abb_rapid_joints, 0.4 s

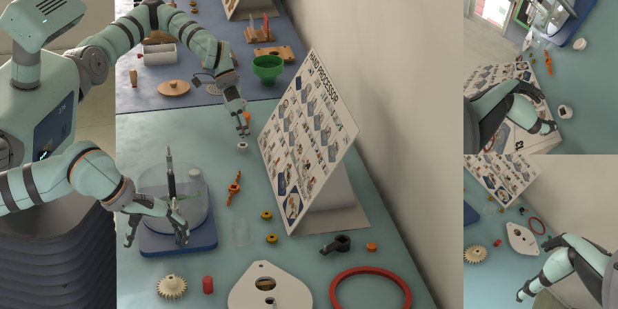R joints 99 99 -67 102 128 -76 25, 541 -347 231, 0 0 -100, 91 42 0, 81, tips 13 -10 103, 18 89 104, 3 89 105. L joints 36 97 -24 120 108 -51 -11, 491 314 69, 22 14 -96, -53 85 0, 46, tips 12 -10 104, 20 -68 105, 6 -69 105. Torso joints 154. Base. Camera 1019 -1280 1082, -28 79 -55, 95 31 -4
T_ROB_R: MoveAbsJ [99.3,99.0,-66.5,101.7,127.7,-76.2,25.5], vmax, fine, tool0;
T_ROB_R: g_MoveTo 80.6;
T_ROB_R: Set_thumb [12.6,-10.3,103.3];
T_ROB_R: Set_index [17.8,89.0,104.3];
T_ROB_R: Set_middle [3.4,89.5,105.3];
T_ROB_L: MoveAbsJ [36.3,96.7,-24.0,120.5,107.9,-51.2,-11.2], vmax, fine, tool0;
T_ROB_L: g_MoveTo 46.0;
T_ROB_L: Set_thumb [12.4,-9.9,104.5];
T_ROB_L: Set_index [19.5,-68.1,105.1];
T_ROB_L: Set_middle [5.7,-69.0,105.4];
Set_torso [154.2];
Set_base [0.0,0.0,0.0];

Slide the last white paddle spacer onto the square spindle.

T_ROB_R: Set_thumb [12.6,-10.2,103.3];
T_ROB_L: MoveAbsJ [35.4,93.1,-28.0,121.7,93.3,-49.7,2.4], vmax, fine, tool0;
T_ROB_L: g_MoveTo 46.3;
T_ROB_L: Set_thumb [12.4,-9.6,104.5];
T_ROB_L: Set_index [19.5,-68.2,105.1];
T_ROB_L: Set_middle [5.7,-69.1,105.4];
Set_base [0.1,0.1,0.0];
